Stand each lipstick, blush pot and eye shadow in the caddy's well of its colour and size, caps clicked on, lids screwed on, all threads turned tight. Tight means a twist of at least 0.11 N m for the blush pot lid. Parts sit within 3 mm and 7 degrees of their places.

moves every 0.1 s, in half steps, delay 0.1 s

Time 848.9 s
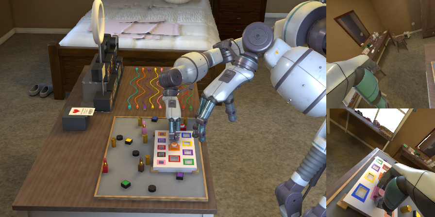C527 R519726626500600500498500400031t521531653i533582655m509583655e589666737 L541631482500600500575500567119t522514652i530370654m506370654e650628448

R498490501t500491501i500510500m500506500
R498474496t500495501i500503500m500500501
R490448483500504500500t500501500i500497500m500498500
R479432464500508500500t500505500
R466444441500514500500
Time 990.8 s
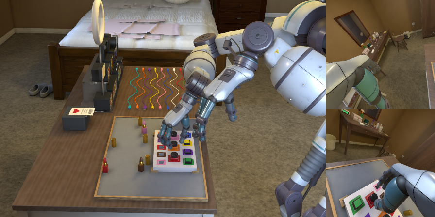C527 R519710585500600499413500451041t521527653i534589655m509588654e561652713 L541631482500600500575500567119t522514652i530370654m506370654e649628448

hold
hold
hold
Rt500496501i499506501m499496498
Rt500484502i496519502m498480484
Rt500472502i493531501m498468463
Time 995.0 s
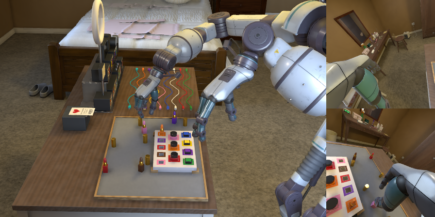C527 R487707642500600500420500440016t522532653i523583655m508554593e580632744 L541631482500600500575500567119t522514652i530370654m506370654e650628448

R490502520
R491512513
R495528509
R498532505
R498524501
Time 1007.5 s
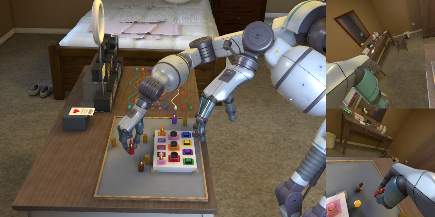C527 R475718587499600500422499437003t521542653i524575654m509555580e554652700 L541631482500600500575500567119t522514652i530370654m506370654e650627448

R546500532499462498500
R547500533499462498500e516480548
R548500533499462498500e517480545
R548500531499462498500e517484541
R546500532499462498500e517488536
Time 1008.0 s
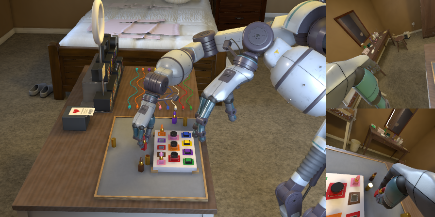C527 R487717595499600500448499415003t521542653i524575654m509556578e559648713 L541631482500600500575500567119t522514652i530370654m506370654e650628448

R548502531499462498500e518490534
R548500531499462498500
R546500532499462498500
R542502529499466498500
R535502523501472497500t503512497
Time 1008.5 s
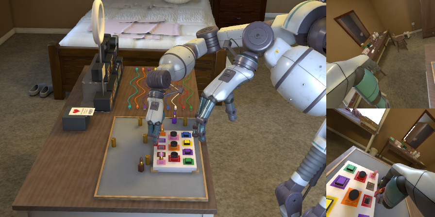C527 R500717603499600499479499402003t521542653i524575654m509556578e564646722 L541631482500600500575500567119t522514652i530370654m506370654e650627448

R526508517501480497500
R514514511501488497500
R507518506499494498500
R503516501
R500512500
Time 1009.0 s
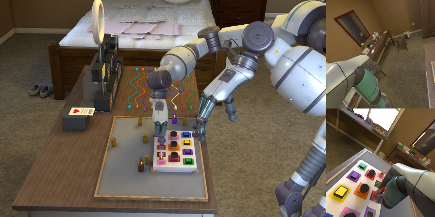C527 R505720606500600499492499400004t522541653i524575654m509556578e566646724 L541631482500600500575500567119t522514652i530370654m506370654e650627448

hold
hold
R500500500
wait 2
R498502501
R499504503503500501500
R499506503
R500508500
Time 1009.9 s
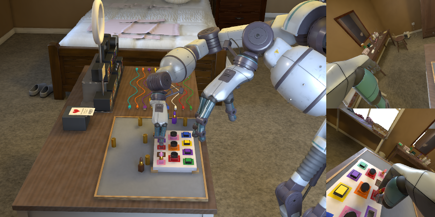C527 R505722606500600499492499400004t522541653i524575654m509556578e566647724 L541631482500600500575500567119t522514652i530370654m506370654e650627448

R500510500
R500510500
R500510500
R500510500
R500510500
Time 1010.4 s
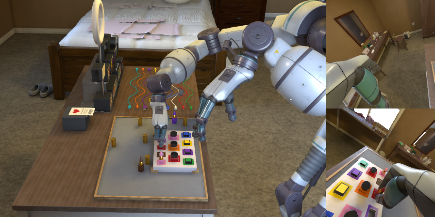C527 R505724606500600500492500400003t522541653i524575654m509556578e566648723 L541631482500600500575500567119t522514652i530370654m506370654e650627448

R500510500
R500508500
hold
R500502500
hold
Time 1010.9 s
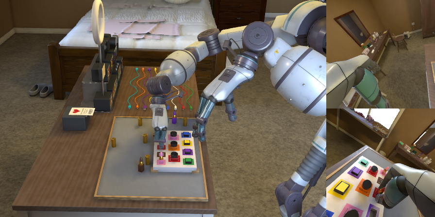C527 R504726606499600500492500400003t522541653i524575654m509556578e566649723 L541631482500600500575500567119t522514652i530370654m506370654e650627448

hold
Rt501506498i501494498
R500502500t501500500i500499500
Rt500499500i500501500
hold
Rt500499500i500501500
Ri500501500
Rt500494500i499505500m500500501
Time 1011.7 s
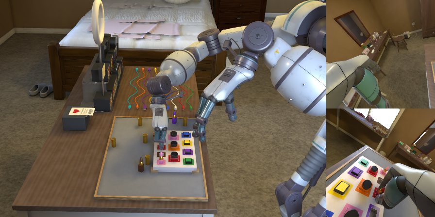C527 R505726606499600500492500400006t522540653i524577654m509556578e566649723 L541631482500600500575500567119t522514652i530370654m506370654e650627448

R500500500t500492500i499508500m500499507
R500490500t499491500i498509500m500498509e497488504
R500472500i498507500m500498509
R500446500t500499500i500501500m500500507
R502430504t500502500i500497500m500501505
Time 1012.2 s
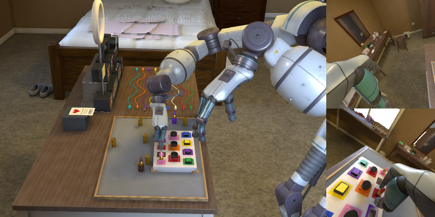C527 R504724606499600500492500400018t521531653i522586654m509554587e566647724 L541631482500600500575500567119t522514652i530370654m506370654e650628448

R505434520500502500500m500500503
R510450535499506498500m500500502
R515474561499510498500
R520492581500512500500
R522500594500514500500e555462569
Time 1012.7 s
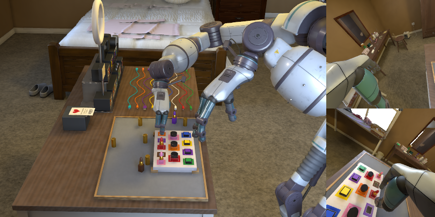C527 R506710613499600500488500401015t521533653i523584655m509554592e570640732 L541631482500600500575500567119t522514652i530370654m506370654e650627448

R523498595499514498500e556458567
R523498595501516497500
R525502596502516499500
R523500595500514500500
R524502597499514498500
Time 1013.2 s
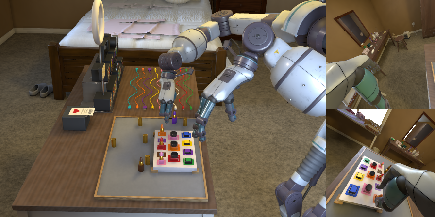C527 R513709639499600500475500403015t521533653i523583654m509554592e586630750 L541631482500600500575500567119t522514652i530370654m506370654e650628448

R524500597501516497500
R522500594502516499500
R521500583502512499500
R517500569500510500500
R511508548500508500500
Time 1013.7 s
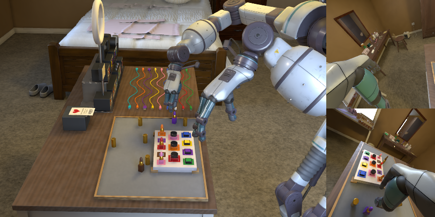C527 R519709665500600500461500408015t521533653i523583654m509554592e605615763 L541631482500600500575500567119t522514652i530370654m506370654e650628448

R507516530
R503518512
R500516504
R499510498
R500506500
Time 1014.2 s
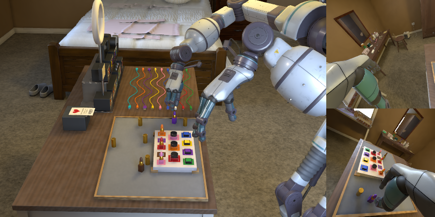C527 R521713670500600500459500409015t521533653i523583654m509554592e606614764 L541631482500600500575500567119t522514652i530370654m506370654e650628448

R500502500500502500500
hold
hold
R500512500
R502526499500502500500
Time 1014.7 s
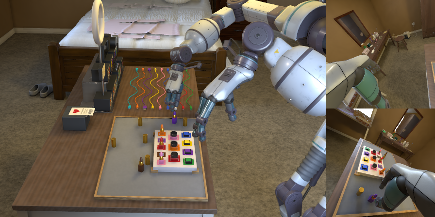C527 R521714671500600500458500409015t521533653i523583654m509554592e606614764 L541631482500600500575500567119t522514652i530370654m506370654e650628448

R502542499
R500552500500502500500
R500550500
R501540502
R500528500t500504500i501496500
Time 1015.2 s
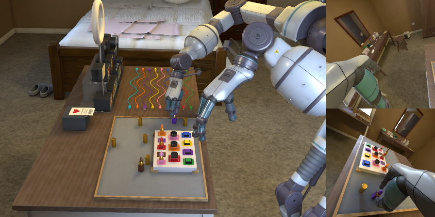C527 R521724670500600500457500410015t521533653i523583654m509554592e604618762 L541631482500600500575500567119t522514652i530370654m506370654e650628448

R500518500
R500508500
Rt500503500i500496500
Rt500503500
Rt500503500i500496500
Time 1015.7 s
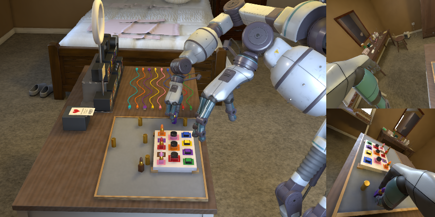C527 R521728670500600500457500410009t522537653i524579655m509554592e603620762 L541631482500600500575500567119t522514652i530370654m506370654e650628448

Rt499503500i500496500
R499498498t499503500
R497486495500504500500t500502499i500498499
R496470486500510500500t501507498i501494498m500500498
R492446473500518500500t502512496i502489496m500499496
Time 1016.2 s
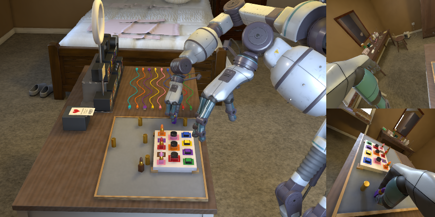C527 R521727670500600500456500410005t521539653i524576655m509554592e603620762 L541631482500600500575500567119t522514652i530370654m506370654e650628448

R488428461500526500500t502513496i502488496
R486422451500532500500t502512497m500500496
R484426448500536500500m500500496
R486450447500536500500m500500496
R484474448498536501500m500500496
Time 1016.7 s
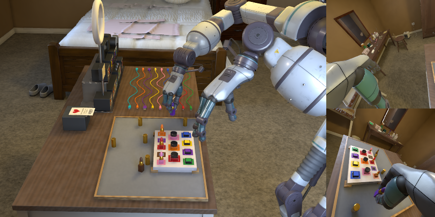C527 R518710660500600501436501423003t521541652i524575654m509554587e603618762 L541631482500600500575500567119t522514652i530370654m506370654e650628448

R483492446498536501500e462524476
R483498446500536500500m500500496e459530473
R482500449501536502500e457536469
R485502450501536502500e454538464
R486502447501536502500m500501498e453542460
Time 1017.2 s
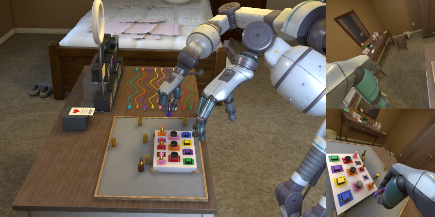C527 R513707646500600500414500448003t521541653i524575654m509554581e593625756 L541631482500600500575500567119t522514652i530370654m506370654e649628448

R483500446501536502500
R486504447500536500500
R484502448500536500500m500502499
R484506448501536502500
R485514450501536502500
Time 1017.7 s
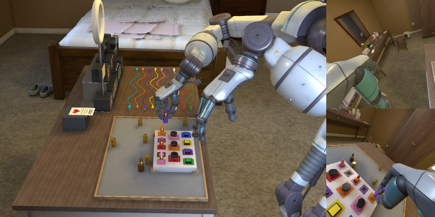C527 R509706632499600500402499479003t521541653i524575654m509555579e581636744 L541631482500600500575500567119t522514652i530370654m506370654e650628448

R490534454502532499500
R490552460502526499500
R494558472503518501500e477540456
R497552484501512502500
R499534494
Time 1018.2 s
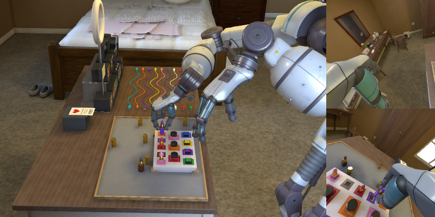C527 R505716621499600500400499505004t521541653i524575654m509556578e571649729 L541631482500600500575500567119t522514652i530370654m506370654e650628448

R500522500
R500510500500500500500
R502506499
hold
R500502500
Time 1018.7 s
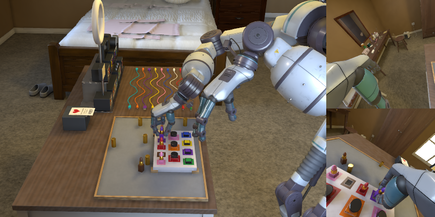C527 R505721620498600500400498508004t521541653i524575654m509556578e571652727 L541631482500600500575500567119t522514652i530370654m506370654e650628448

hold
hold
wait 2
R502504499503500501500
R503508501
R501510502t503512497
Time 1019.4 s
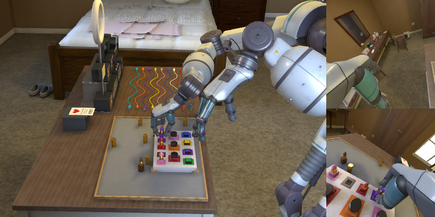C527 R505722620498600501400498508004t521541653i524575654m509556578e570652727 L541631482500600500575500567119t522514652i530370654m506370654e650628448

R498510501
R500510500
R500510500
R500510500
R500510500
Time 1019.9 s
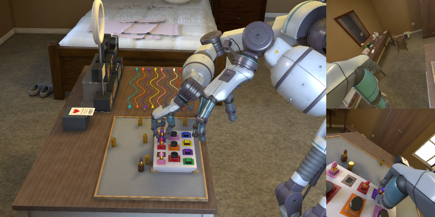C527 R505724621498600502400498508004t522541653i524575654m509556578e571654726 L541631482500600500575500567119t522514652i530370654m506370654e650628448

R500510500
R500506500
hold
hold
R498502501t501506498i501494498
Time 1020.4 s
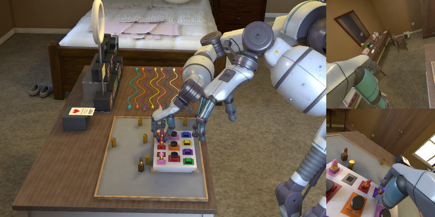C527 R505726620498600502400498508004t522541653i524575654m509556578e571654726 L541631482500600500575500567119t522514652i530370654m506370654e650628448

Rt500499500i500499500
R500504500i500501500
Rt500499500
Rt500499500i500501500
Rt500498500
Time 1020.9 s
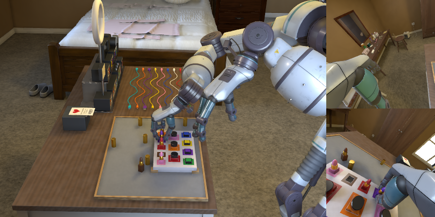C527 R505726620498600501400498508006t522540652i524577654m509556578e571654726 L541631482500600500575500567119t522514652i530370654m506370654e650628448

Rt500493501i499505500m500500501
R500500500t500492501i499507500m500499506
R499490498t500490501i499508500m500500507
R497472493500502500500t499491501i499503500m499500507
R490446478500506500500t499497500m500499505e477486480
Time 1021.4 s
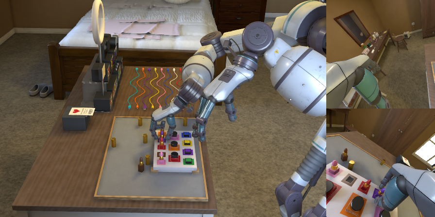C527 R505725620498600502400498508017t522532653i523584654m509556584e571654726 L541631482500600500575500567119t522514652i530370654m506370654e650628448

R483430459500510500500t499501500m500500503
R476434439500514500500t500503500i500499500m500500503
R468450422501518497500m500500503
R465472415501520497500m500500503
R464490413500522500500e454520393
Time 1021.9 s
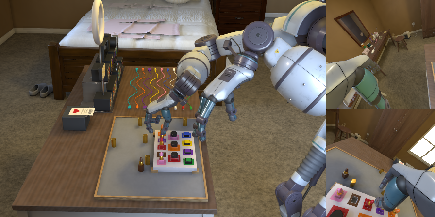C527 R499710606499600501402499520017t521532653i523584655m509555590e562654714 L541631482500600500575500567119t522514652i530370654m506370654e649628448

R464502413500522500500m500500502e461518393
R462500414500520500500e464516391
R465502415500520500500e471516392
R465500417500520500500m500499501e477510394
R470500428499516503500e483504407
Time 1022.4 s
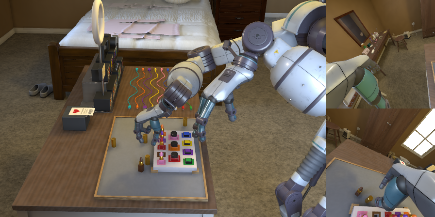C527 R488709581501600501409500540016t521532653i523584655m509555592e550659679 L541631482500600500575500567119t522514652i530370654m506370654e650627448

R475502443499514503500
R484510461500510500500
R489514476500506500500
R496518491
R499516498
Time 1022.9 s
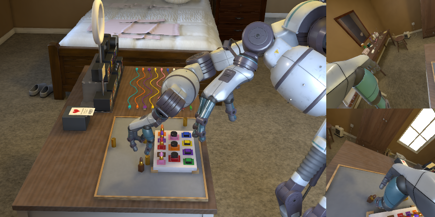C527 R484712572501600501412500548016t521532653i523584655m509554593e549660667 L541631482500600500575500567119t522514652i530370654m506370654e650627448

R500510500
R500504500
R500502500
hold
hold
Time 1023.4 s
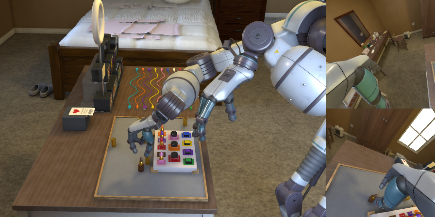C527 R484713572500600501412500547016t521532653i523584655m509554593e549661666 L541631482500600500575500567119t522514652i530370654m506370654e650627448

hold
R500512500500498500500
R502526499500496500500
R502544499500496500500
R500550500e507516501
R500550500e506514499
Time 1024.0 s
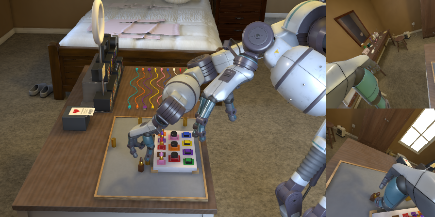C527 R484720571500600501411500545016t521532653i523584655m509554593e550664667 L541631482500600500575500567119t522514652i530370654m506370654e650627448

R498540501t500502500i500499500
R500528500t500506500i501496500
R500516500
R500508500t500505500i501496500
Rt500505500i500496500
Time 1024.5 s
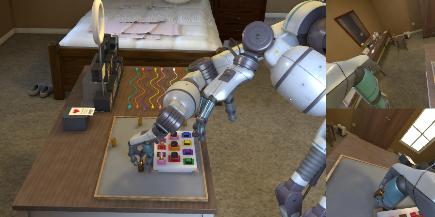C527 R484728571500600501411500545009t522537653i524580655m509554593e552667666 L541631482500600500575500567119t522514652i530370654m506370654e650627448

Rt500505500
Rt500505500i500496501
Rt500502499i500499500
R501498502t500506498i501493498m500500498
R504488503500498500500t501512496i502488496m500499496
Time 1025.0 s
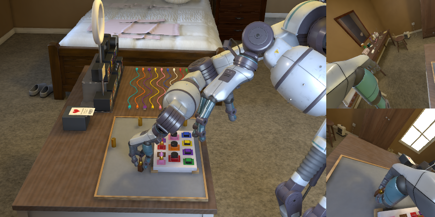C527 R484728572500600501411500545004t522541654i523578655m509554593e552667666 L541631482500600500575500567119t522514652i530370654m506370654e650627448

R508472507500496500500t501513496i502487496
R517446518500490500500t501514496i502487496m500500496
R531432532500484500500m500500496e494470562
R541440545500476500500m500500496e500470584
R551462551500472500500t502513496m500500496e510478592
